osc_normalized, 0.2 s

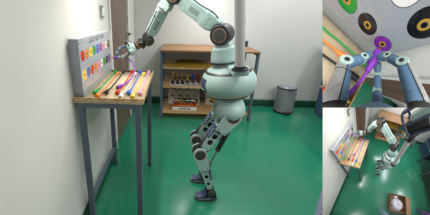R 660 -238 946, 87 4 -49, 21 -93 29, 13, tips 0 -17 146, 8 5 144, -13 12 146. Base. Camera 273 1530 1245, 4 -93 -36, -100 -4 1

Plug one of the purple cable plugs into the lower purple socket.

[0.061, 0.002, 0.004, 0.000, 0.000, 0.000, 1.00, 0.000, 0.000, 0.000, 0.000, 0.000, 0.000, 0.000, 0.000, 0.000, 0.000, 0.000, 0.000]
